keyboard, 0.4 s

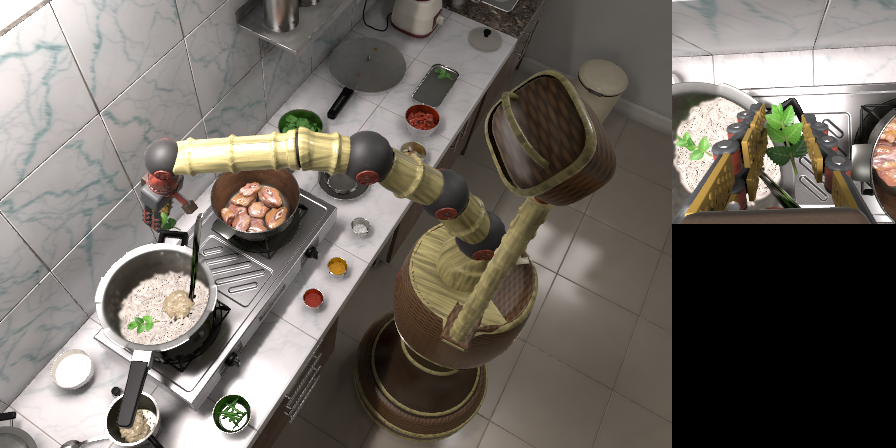R -380 1226 753, -26 96 9, 52 6 85, 35. Base. Camera 1618, 4 85 52, 100 -4 0

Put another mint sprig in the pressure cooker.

> a46 f22 s87 q1 x1
